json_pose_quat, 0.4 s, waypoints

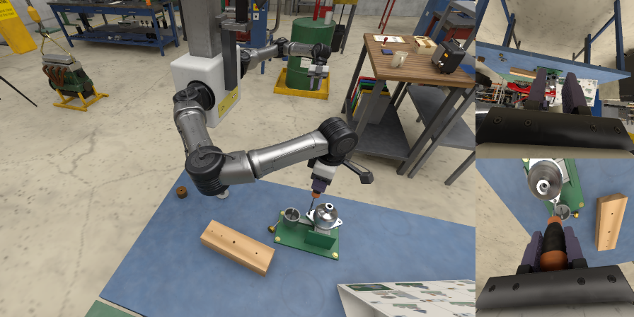R 564 -350 276, 0 0 -100, -12 -99 0, 29. L 434 311 257, 9 -57 -82, 99 17 -1, 26. Base. Camera 526 -836 787, -31 65 -69, 91 41 -2
{"right": {"position": [0.564, -0.350, 0.276], "rotation": [0.001, 0.998, -0.058, 0.002], "gripper": 0.029}, "left": {"position": [0.434, 0.311, 0.257], "rotation": [0.229, 0.612, 0.730, -0.197], "gripper": 0.026}, "base": [0.000, 0.000, 0.000]}

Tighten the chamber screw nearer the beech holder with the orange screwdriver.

{"right": {"position": [0.564, -0.351, 0.272], "rotation": [0.001, 0.873, -0.488, 0.001], "gripper": 0.000}, "left": {"position": [0.433, 0.311, 0.257], "rotation": [0.228, 0.613, 0.731, -0.195]}, "base": [0.000, 0.000, 0.001]}
